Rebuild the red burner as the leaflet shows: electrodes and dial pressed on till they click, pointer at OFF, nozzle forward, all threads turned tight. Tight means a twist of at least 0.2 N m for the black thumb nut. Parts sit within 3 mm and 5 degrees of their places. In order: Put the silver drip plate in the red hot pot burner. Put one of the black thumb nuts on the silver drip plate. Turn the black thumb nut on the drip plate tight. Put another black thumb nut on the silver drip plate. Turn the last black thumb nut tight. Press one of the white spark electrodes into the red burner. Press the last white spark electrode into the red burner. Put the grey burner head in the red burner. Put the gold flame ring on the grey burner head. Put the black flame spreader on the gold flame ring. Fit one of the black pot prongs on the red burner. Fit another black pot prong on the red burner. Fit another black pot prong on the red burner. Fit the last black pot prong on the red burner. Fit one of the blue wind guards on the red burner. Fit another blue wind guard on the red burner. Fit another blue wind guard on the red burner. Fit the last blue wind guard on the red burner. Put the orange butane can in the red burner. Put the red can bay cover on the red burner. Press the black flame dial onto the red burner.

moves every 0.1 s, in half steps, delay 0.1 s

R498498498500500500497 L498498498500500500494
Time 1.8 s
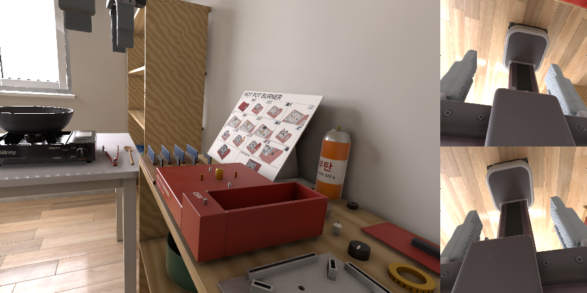C512 R460487324500600500546500411094e429378289 L448485390500600500546500411094e401381368

R502504494 L492502502500502500500
R506510490500500500491 L482508509500504500485
R517524481 L465518520500508500500
R527540469500500500487 L446528534500512500479
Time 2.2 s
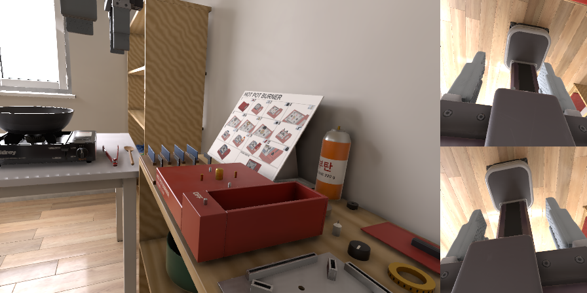C512 R461489323499600500546500411082e430379290 L445487392500600500544500410073e401381368

R538552460 L430538545500518500500
R546564450500500498486 L418546552502520500484
R553570444 L418546550502520500500
R553572442500500498487 L426540545502518502494
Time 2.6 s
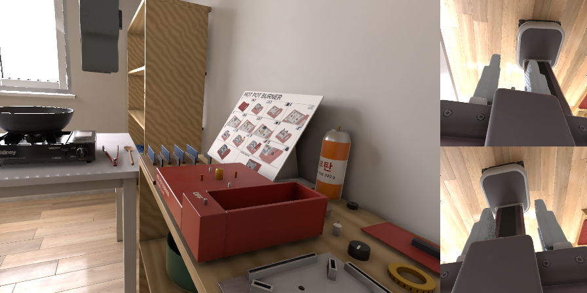C512 R470502313499600500546500411055e440384292 L430496402500600500531499405036e398382375

R553572442 L440530533502514502500
R553572442500500498491 L461520522502510502500
R551566446 L479510511502506502500
R542558452498500498497
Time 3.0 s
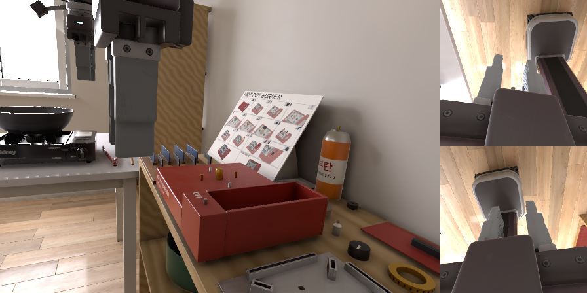C512 R482518302498600500546501411033e457395291 L419502409500600500522500402030e395385383

R532542463 L496498498
R519526477500500496500
R509512488 L496498500
hold
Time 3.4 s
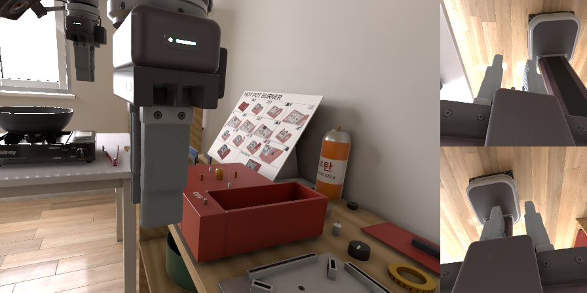C512 R488527295499600500546501411030e466403287 L419502409499600500521500402030e395385383

hold
hold
hold
hold
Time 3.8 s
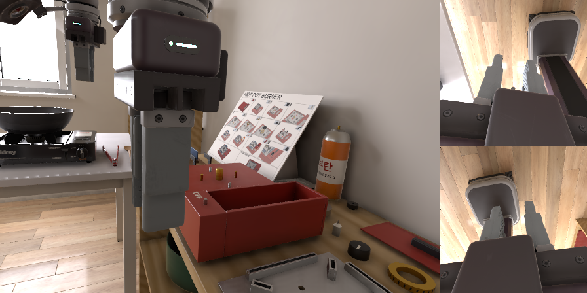C512 R488527295500600500546500411030e466403287 L418502409499600500522500402030e395385383

hold
R498498498 L496498498
hold
R498498498
L498498498
hold
B501500500
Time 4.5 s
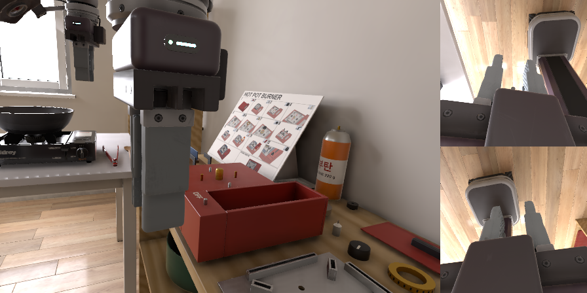C512 R488527295500600500546500411030e466403287 L418502409499600500522500402030e395385383

B507503499
B519508497
B531513495
B541518494
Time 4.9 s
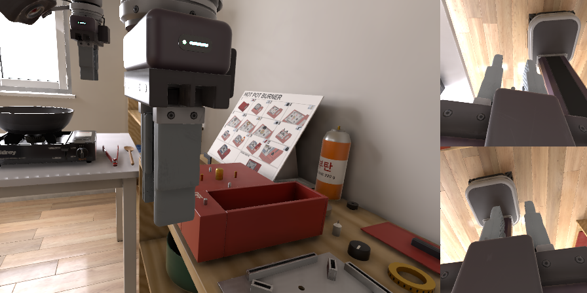C512 R491526298500600501546501411030e469403290 L422501412500600501521501402030e398385386

B549521492
B554523491
B556523491
B555523492
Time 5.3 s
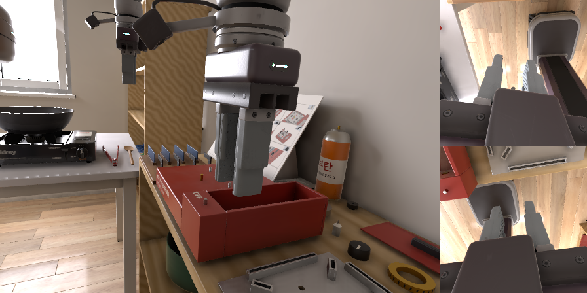C512 R507527315500600500544500410030e483403305 L441502431499600500519500402030e414385403

B551522492
B544519493
B535515494
B524510496
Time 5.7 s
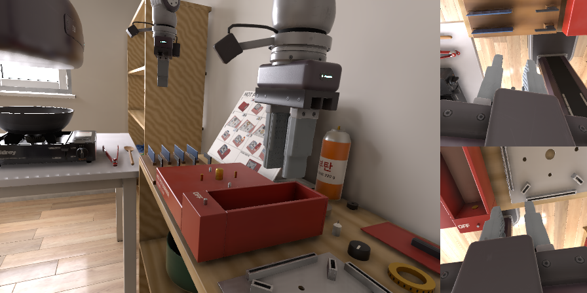C512 R522527330500600500542500409030e498403321 L459503448499600500516500401030e432385420

B512505498
hold
hold
hold
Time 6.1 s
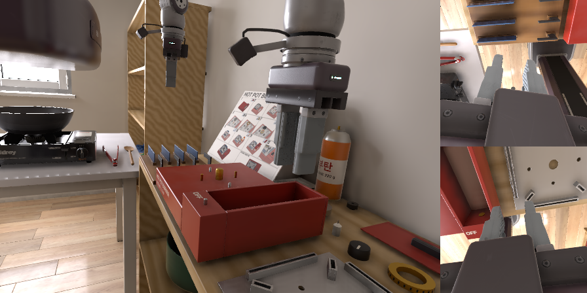C512 R525527332500600500541500409030e503403326 L462502450499600500516500401030e437384425

hold
hold
hold
hold
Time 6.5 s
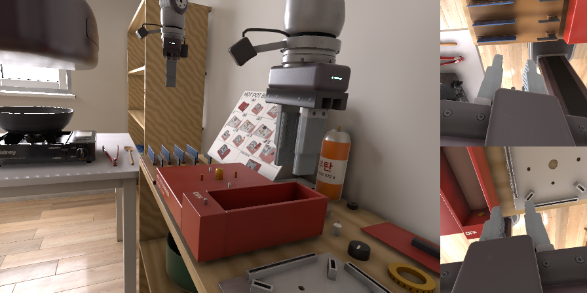C512 R525527332500600500541500409030e503403326 L462502450499600500516500401030e438385426

hold
R498500498 L498500498
R500510500e502512500 L500508500e502512500
R500522500e500524500 L500522500e500524500
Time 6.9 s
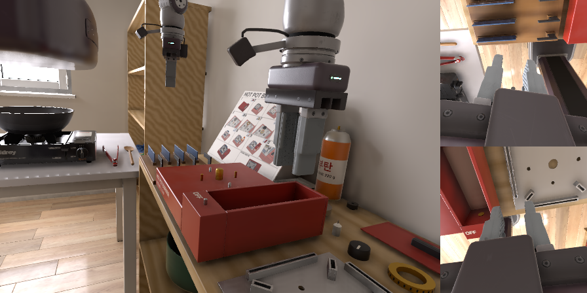C512 R525527332500600500541500409030e503403326 L462503450499600500516500401030e438385426

R498536500e500536500 L498536500e500536500
R498546498e504546500 L498546498e504544504
R498548498e504548502 L498548498e506546504
R498542498e502544500 L498542498e502544502
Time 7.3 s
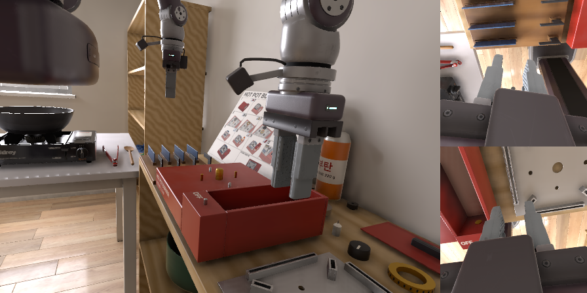C512 R525536332500600500541500409030e504411326 L462512450499600500516500401030e438392426

R498540500e502542500 L498540500e500542500
R498540500e500542500 L498540500e500542500
R498540500e500542500 L498540500e500542500
R498540498e500542500 L498538498e500542500
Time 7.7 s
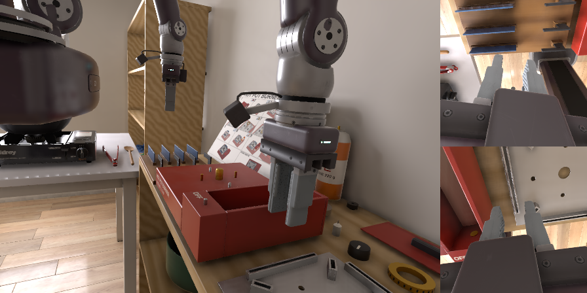C512 R525546332500600500541500409030e504421326 L462521450499600500516500401030e439402426

R498540498e500542500 L500538498e500540500
R500538498e500540500 L500538498e500540500
R498532500e498536500 L498534500e498538498
R498522500e492528498 L498522500e492530494
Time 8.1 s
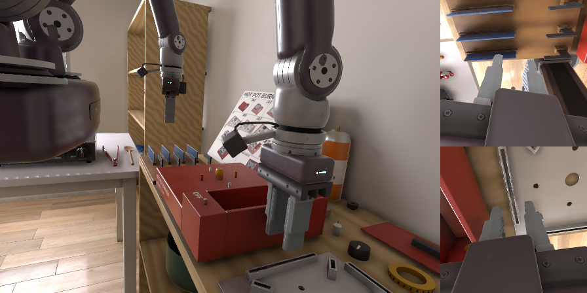C512 R525555332500600500541500409030e504430326 L462530450499600500516500401030e439411426

L498508500
R498500498
hold
L498502498
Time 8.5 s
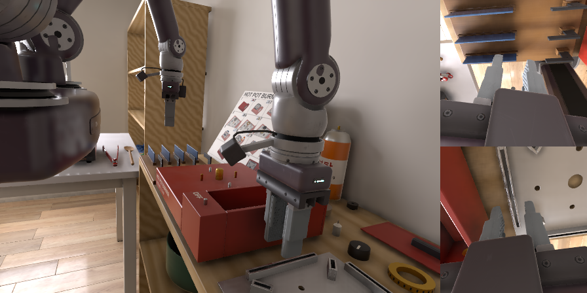C512 R525557332500600500541500409030e503433326 L462532450499600500516500401030e437415425

hold
R500500500
R504506502
R508514504
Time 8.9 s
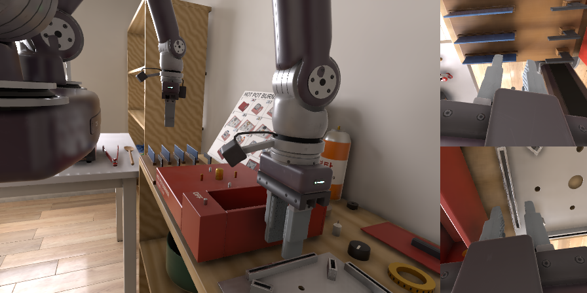C512 R525557332500600500541500409030e503434326 L462532450499600500516500401030e438415426

R510524504
R510532504
R504532502
R500528500
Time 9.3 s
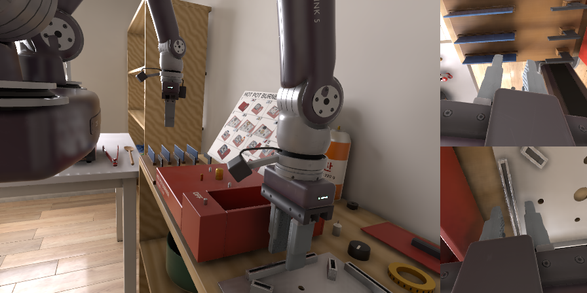C512 R528563333499600500541500409030e506439327 L462532450499600500516500401030e438415426

R498518500
R498508500500500500470
R498504500
hold
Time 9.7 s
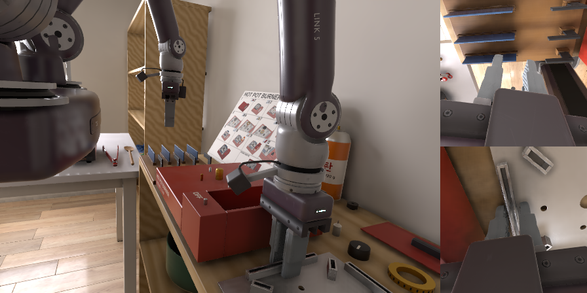C512 R528567334499600500541500409010e508442328 L462532450499600500516500401030e438415426

R498500498
R498498498
R498486498
R498470498
R498444500
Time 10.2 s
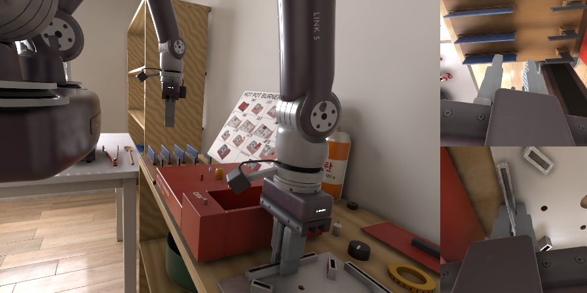C512 R527566334499600500541501409010e508442327 L462532450499600500516500401030e438415426

R498420504
R491410516
R484414533
R475428559
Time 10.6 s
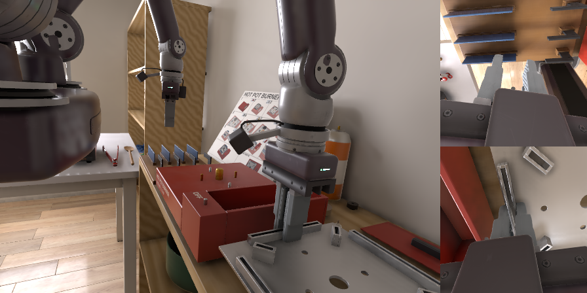C512 R527551335499600501541501409010e500430326 L462532450499600500516500401030e438415426

R464444582
R457466598
R453484608
R451494612
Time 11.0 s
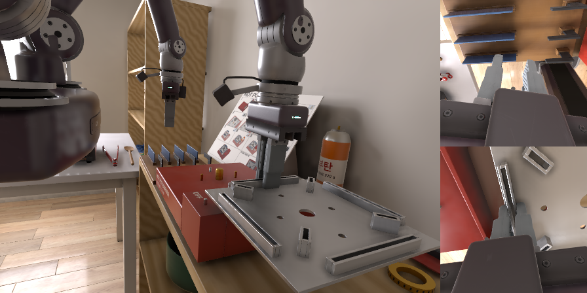C512 R520539352500600500541500409010e489422334 L462532450499600500516500401030e438415426

R453496612
R451496610
R451496610
R451496610
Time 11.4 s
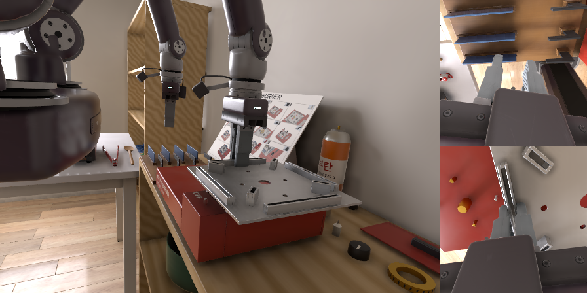C512 R510539376499600500541500409010e482424347 L462532450499600500516500401030e438415426

R451496610
R451496610
R453496606
R460506588
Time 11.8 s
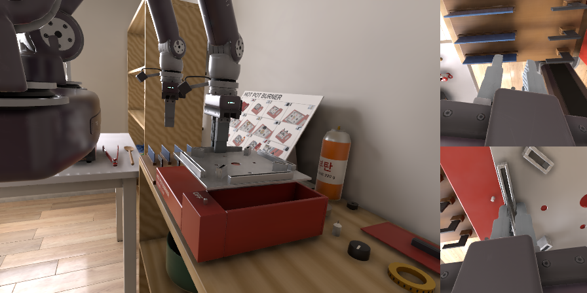C512 R500539400499600499541500409010e476430360 L462532450499600500516500401030e438415426

R469516567
R484522535
R496522510
R498512500
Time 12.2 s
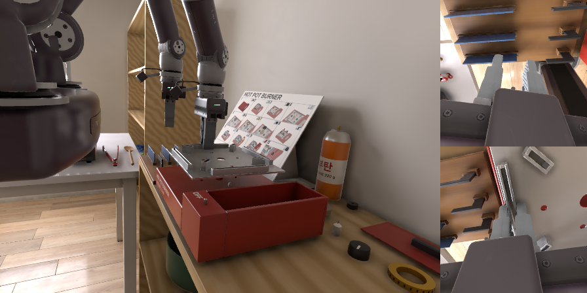C512 R493542415499600500541500409010e473437369 L462532451499600500516500401030e438415425

R498502498
hold
hold
R500502492494500498500
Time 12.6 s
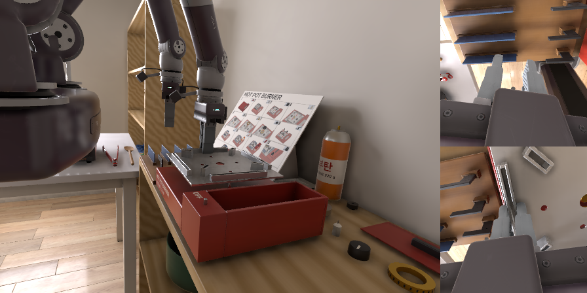C512 R493544416499600500541501409010e473439369 L462532450499600500516500401030e438415426

R500508490492502498500
R498508492
R498504494
R498504496
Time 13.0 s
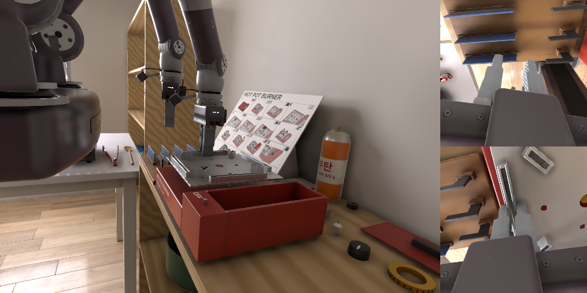C512 R493546415500600498540498408010e473440370 L462532451499600500516500401030e438415426

R500504498
R500508498
R500510498498500498500
R498510498
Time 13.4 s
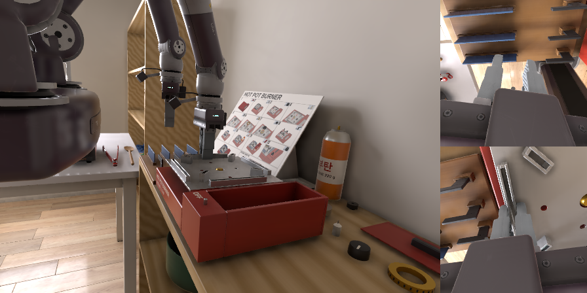C512 R493549415500600498540498408010e473442371 L462532450499600500516500401030e438415426

R498510498
R498512496
R498512498
R500508498
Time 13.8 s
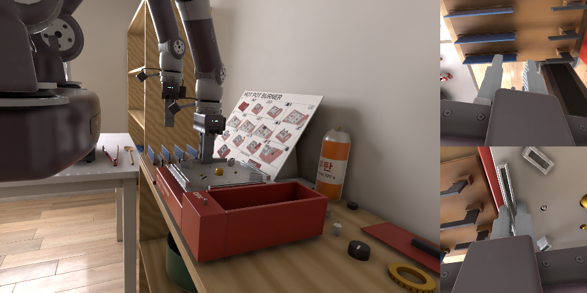C512 R493552415500600497540497409010e473444372 L462532450499600500516500401030e438415426

R500504498500500500500
hold
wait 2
R498498496
R496498496498498500500
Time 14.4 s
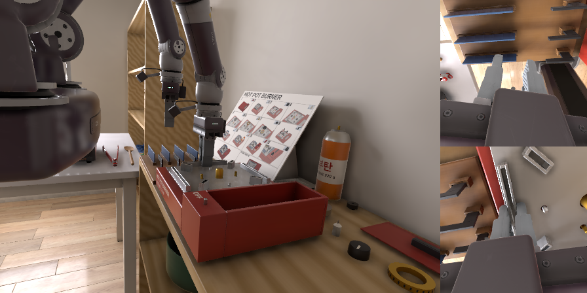C512 R493553415500600498540498409010e474445373 L462532450499600500516500401030e438415426

hold
hold
hold
R500500496500500500511
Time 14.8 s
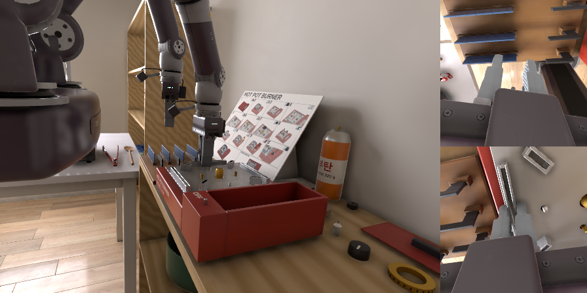C512 R493553415500600498541498409010e474445373 L462532450499600500516500401030e438415426

hold
hold
hold
R498494498
R498480498
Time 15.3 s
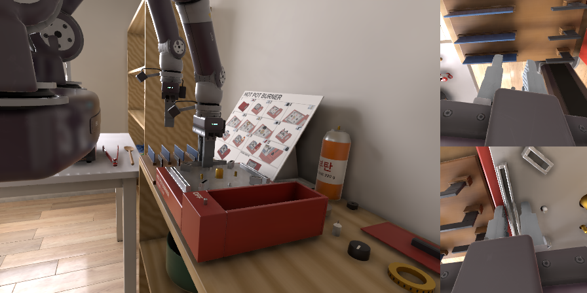C512 R493553415500600498541498409021e474445373 L462532450499600500516500401030e438415426

R502462496
R508446494
R529448489502498498504
R559468479502496496500
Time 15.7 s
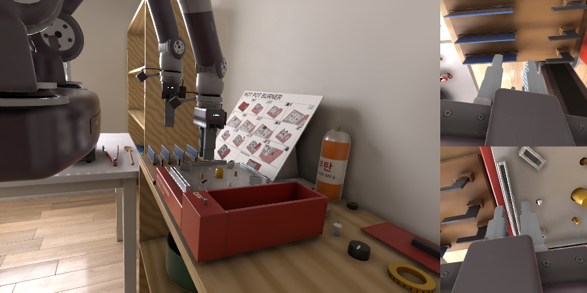C512 R494546414500600498541498409021e473440370 L462532450499600500516500401030e438415426

R587488470504494494503
R604502467504494492500
R612510463504494492503
R614512463506494492500
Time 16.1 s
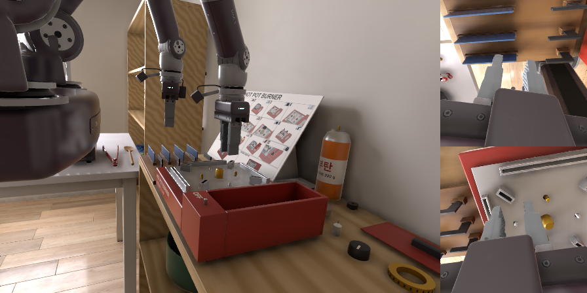C512 R511543409504600501545499411028e481438365 L462532450499600500516500401030e438415426

R610516463506494490504
R602526465504494490500
R581538472504494492500
R555552480
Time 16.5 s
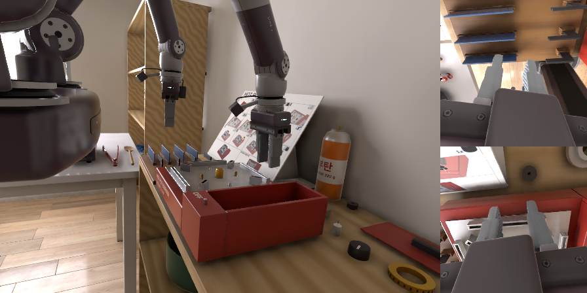C512 R535547402509599505549500413035e494444360 L462532450499600500516500401030e438415426

R529554489502498496500
R510542494
R502524498
R498510498
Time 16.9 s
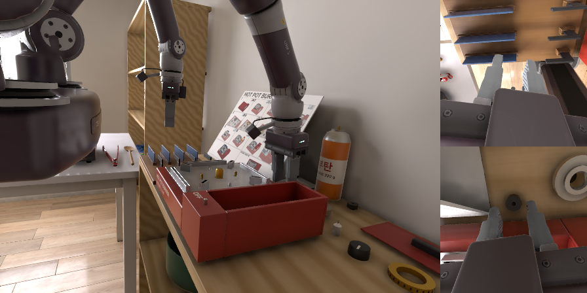C512 R543557399511599507551501414035e499453360 L462532450499600500516500401030e438415426

hold
hold
hold
R498510500
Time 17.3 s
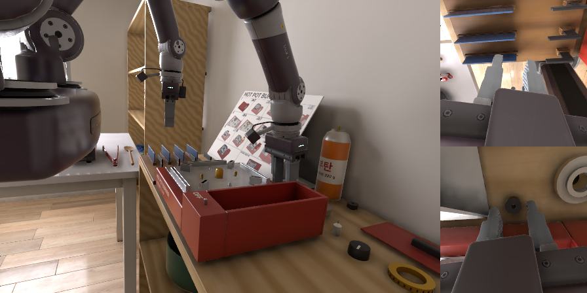C512 R543559399511599507551501414035e500454360 L462532450499600500516500401030e438415426

R498524500
R498532500
R498534498
R500524498
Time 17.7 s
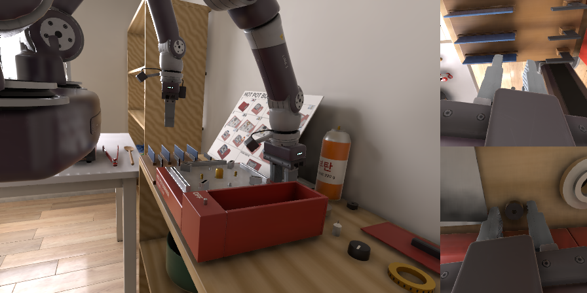C512 R543565399511599507551500414035e500458361 L462532450499600500516500401030e438415426

R500512498500500498494
hold
R498500498500500500494
hold
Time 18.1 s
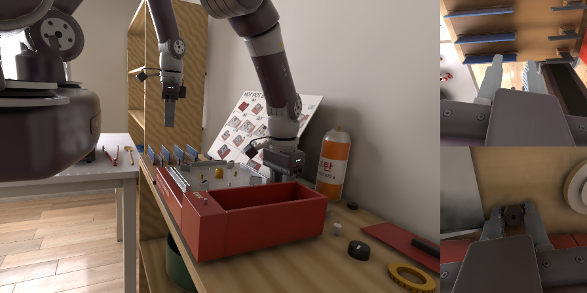C512 R543567399512599507551500414025e501461361 L462532450499600500516500401030e438415426

R498498498500500500494
hold
R498496498
R500488498
R498474498
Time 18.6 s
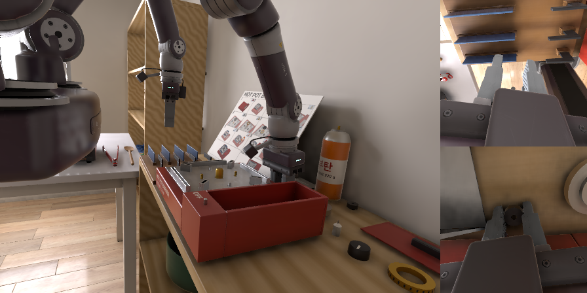C512 R543567399512599507551500414025e501461361 L462532450499600500516500401030e438415426

R496452498
R490434500500498500500
R474426503500494500500
R456428504500492502500
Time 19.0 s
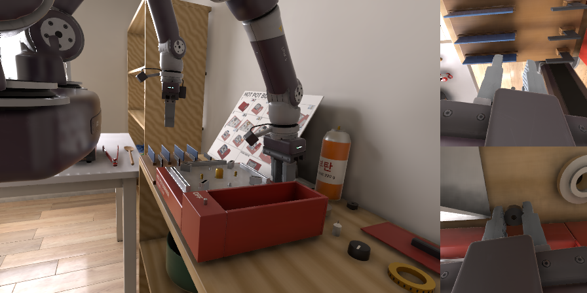C512 R542558399512599507551500414025e499453360 L462532450499600500516500401030e438415426

R430442507500488502500
R407460510500482502500
R395476511498478502500
R391486513498478502500
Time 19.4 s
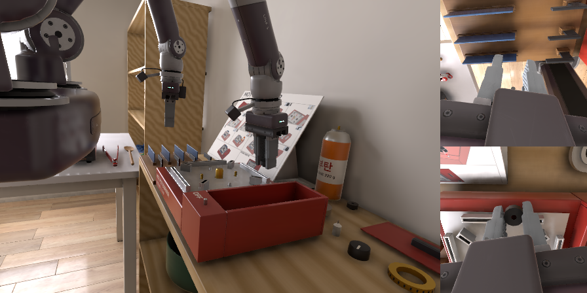C512 R528546401511599509559500420025e489440359 L462532450499600500516500401030e438415426

R391490513500480502500
R395494511500480502500
R414504508500482502500
R438518505500488502500
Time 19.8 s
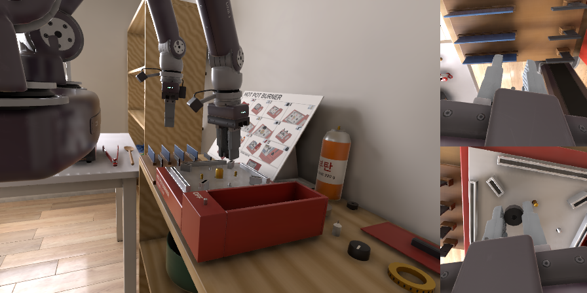C512 R505543405510599510571500430025e477433361 L462532450499600500516500401030e438415426

R468524501500494502500
R488522497
R498512498
hold
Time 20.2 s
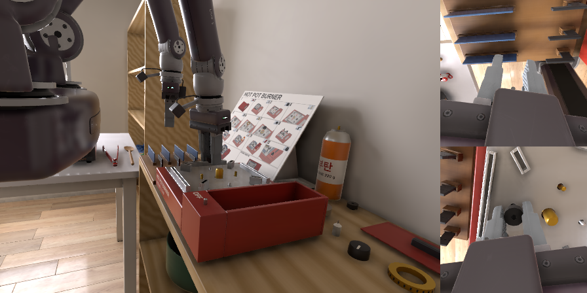C512 R497548406508599510575500434025e473434363 L462533451499600500516500401030e438415426

R498498498
hold
R498500498
R498504498
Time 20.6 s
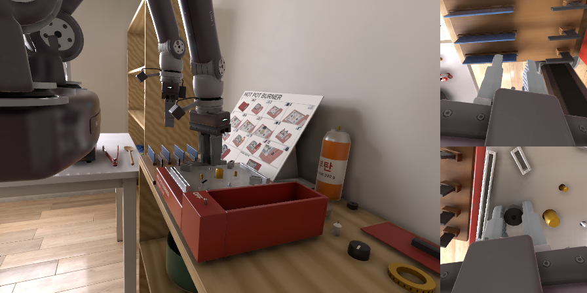C512 R497548406508599510575500434025e473435364 L462532450499600500516500401030e438415426

R498510498
R498510498
R498508498
R500506498
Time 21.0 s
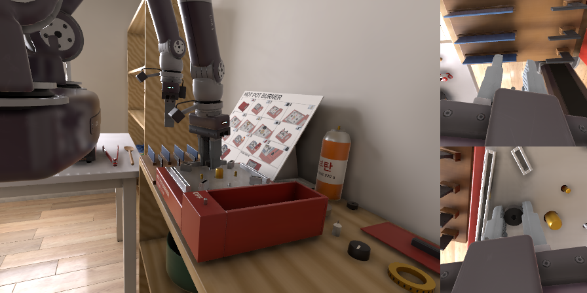C512 R497550406508599510575500434025e474436365 L462532450499600500516500401030e438415426

R500506498
hold
R498500498
hold
